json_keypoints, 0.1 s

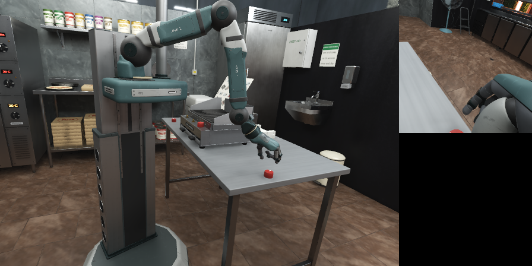R 433 418 859, -12 41 -91, 96 27 0, 31, tips 15 15 124, 15 78 125, 6 43 74. Base. Camera 895 -345 1205, -74 60 -29, 62 78 6
{"arm": {"points": [447.0, 368.7, 968.0, 408.8, 410.8, 859.4, 457.5, 424.4, 859.3], "thumb": [15.1, 15.3, 124.3], "index": [14.7, 78.2, 124.9], "middle": [6.2, 43.5, 74.1]}, "base": [0.0, 0.0, 0.000]}

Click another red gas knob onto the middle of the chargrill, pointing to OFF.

{"arm": {"points": [445.9, 368.3, 968.7, 407.6, 410.5, 860.0, 456.6, 424.2, 860.0], "thumb": [15.2, 15.8, 124.3], "index": [14.8, 78.4, 124.9], "middle": [6.2, 43.5, 74.2]}, "base": [4.7, 0.0, 0.000]}
